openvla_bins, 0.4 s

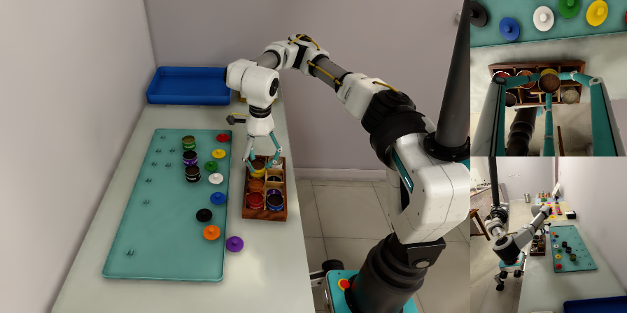R 70 27 976, 1 73 68, 61 -55 57, 42, tips 0 -25 199, 24 15 199, -24 15 199. Base. Camera 753, 0 -74 -67

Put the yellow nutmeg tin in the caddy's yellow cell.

128 138 137 128 128 128 39 128 128 128 128 128 128 128 128 128 128 128 128
